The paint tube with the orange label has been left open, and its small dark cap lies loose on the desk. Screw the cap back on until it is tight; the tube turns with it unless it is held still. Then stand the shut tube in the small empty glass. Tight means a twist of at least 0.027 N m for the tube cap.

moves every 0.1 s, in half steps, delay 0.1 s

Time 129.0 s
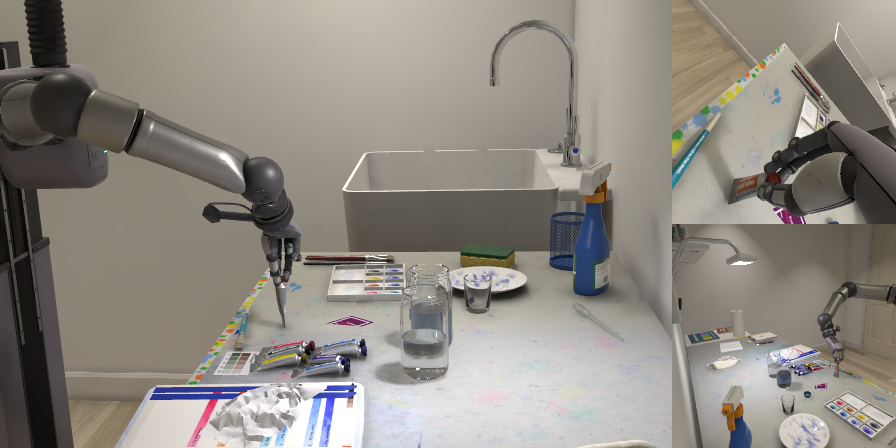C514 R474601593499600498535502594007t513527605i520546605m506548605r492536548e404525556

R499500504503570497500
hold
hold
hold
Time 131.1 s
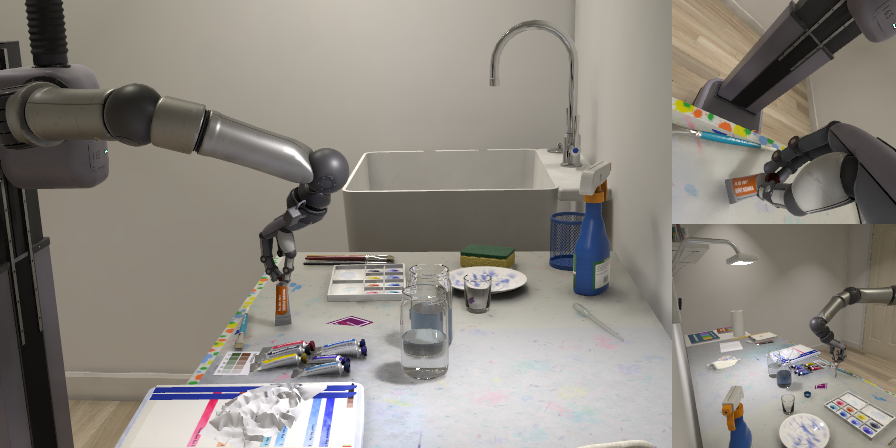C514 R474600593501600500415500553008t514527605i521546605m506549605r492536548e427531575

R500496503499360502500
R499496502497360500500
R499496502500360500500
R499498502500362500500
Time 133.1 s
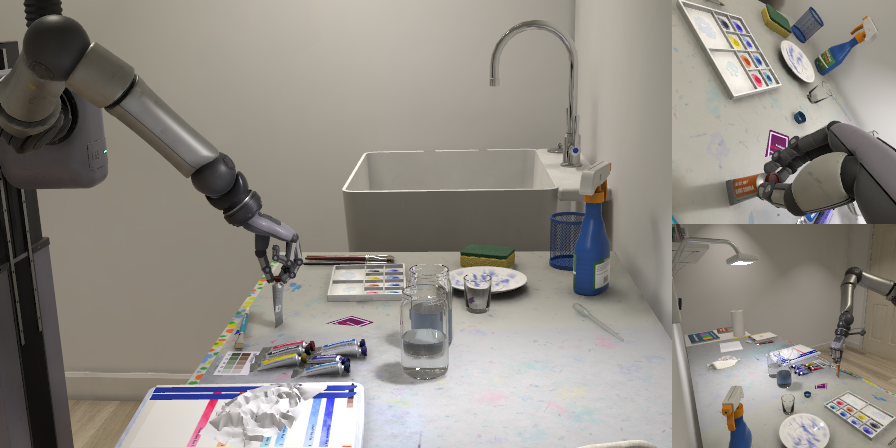C514 R473601594498600500596502528007t514527605i521546605m506549605r492536548e405504564

R500492500500380500500e573488584
R494498501500370503500e568522559
R493500502500364503500
R494502501500368503500
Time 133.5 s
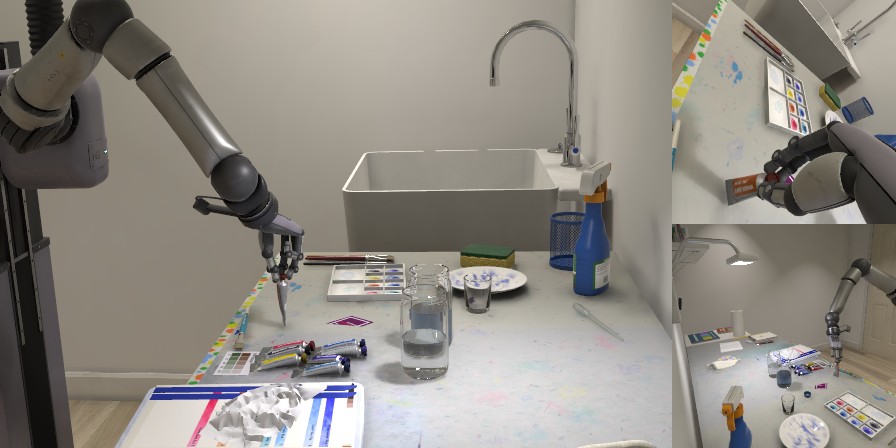C514 R474600593501600500558500582008t514527605i521546605m506549605r492536548e417498579

R496504502500378503500
R496504502500402503500e545552531
R496504502500440503500
R497502503500472500500
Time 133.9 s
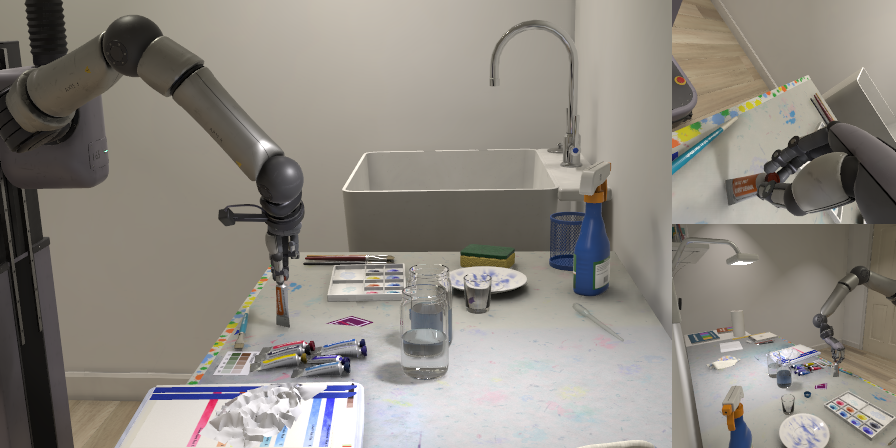C514 R474601593500600500490500600008t514527605i521546605m506549605r492536548e426508584

Rt499511497
hold
R499500502500500500500
hold
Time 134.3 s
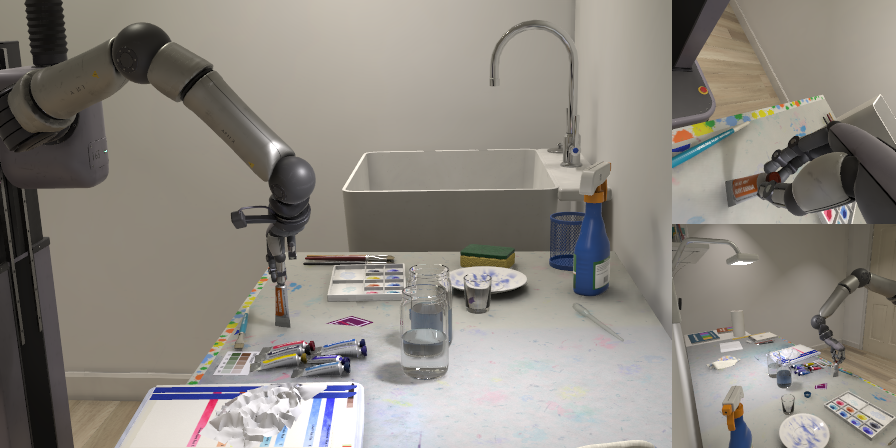C514 R474601593500600500478500598007t514528605i521546605m506549605r492536548e428510586

hold
Rt500509497i499497499m499496498
Rt500504499i499499500m500498499
Rt500499500i500501500m500501500
Rt500498500i500502500m501502500
Rt500497500i500503500m500503500
Rt500496500i500504500m500504500
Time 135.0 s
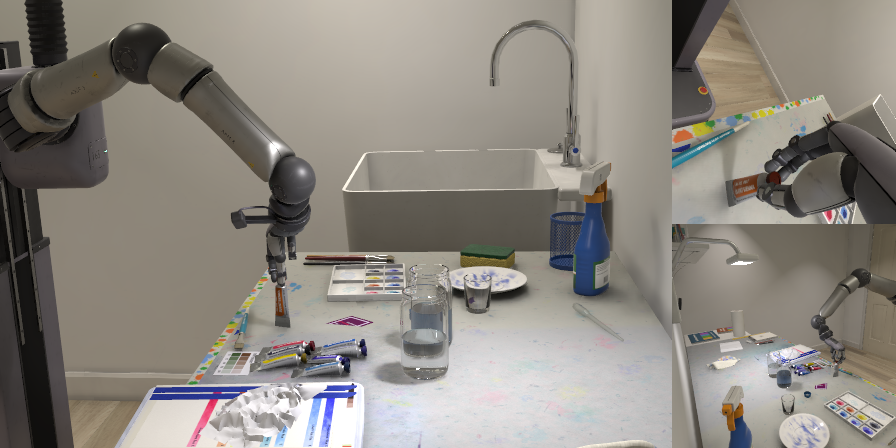C514 R474601593500600500478500598011t513526605i521548605m506551606r492536548e428510586

hold
Rt500499500i500503500m500501500r500499503
Rt500501500r500499504
Rt500502499r500499505
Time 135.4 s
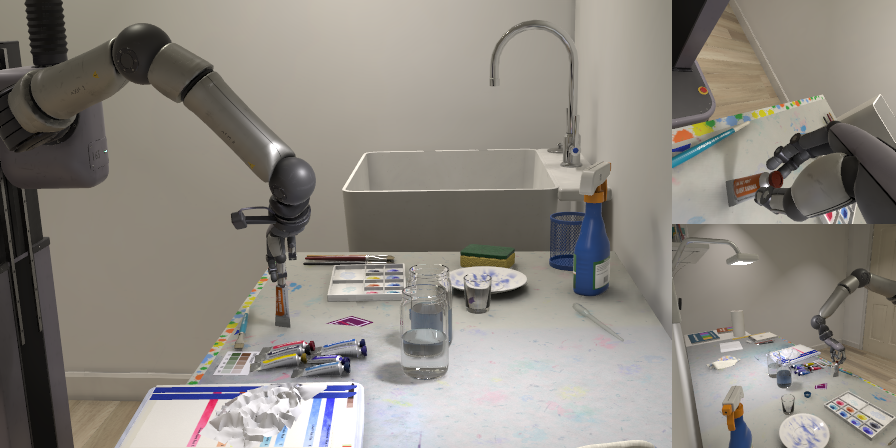C514 R474602593500600500478500598017t513523605i521552605m505554606r492535550e428510586

Ri499501500r500499504
R498498499r500499503
R498498496
R498496496500516500500
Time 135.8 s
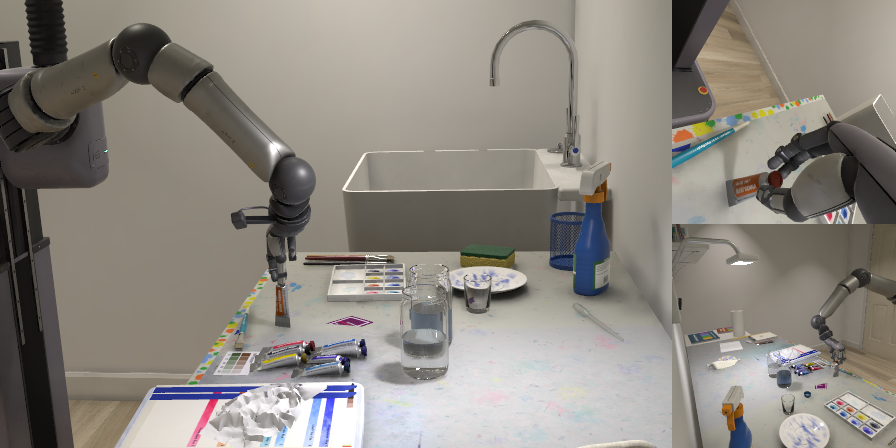C514 R474602593500600500478500598016t513525604i520553605m505554606r492534555e428510586

R498496499500534500500
R497496500500556500500
R497496500500572500500
R497496500500580500500
